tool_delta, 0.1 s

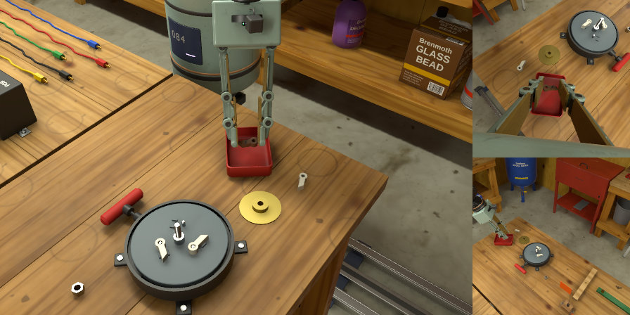R 19 581 657, 2 88 -47, -100 0 -4, 39. Camera 660, 0 70 71, 100 1 0

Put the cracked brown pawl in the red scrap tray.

R495499509500500500490
